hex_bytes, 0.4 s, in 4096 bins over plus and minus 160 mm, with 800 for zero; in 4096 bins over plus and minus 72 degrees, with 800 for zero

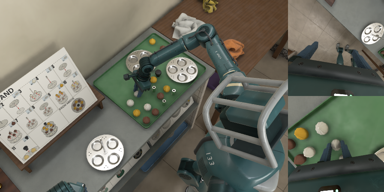R -41 1263 784, -22 97 -12, -49 -1 87, 30. L -225 988 164, 0 100 0, 28 0 96, 110. Base. Camera 1292, -1 86 52, 100 1 0

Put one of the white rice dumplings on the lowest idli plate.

8407F5760800800800C32800800800800800800000800800800
